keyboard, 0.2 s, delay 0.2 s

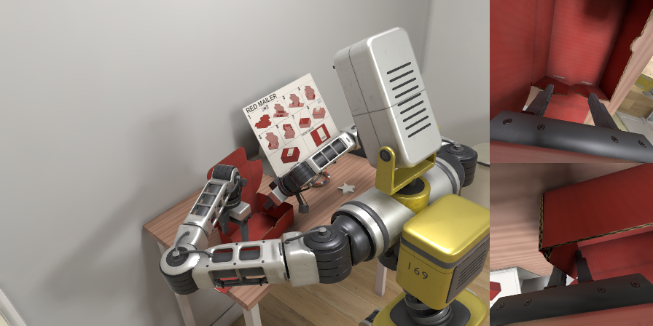R -18 795 1000, -51 77 39, -62 -1 -79, 17. L -125 766 835, -2 100 1, 78 2 -62, 65. Base. Camera 843, -7 53 85, 99 12 0

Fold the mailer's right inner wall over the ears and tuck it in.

R> x17
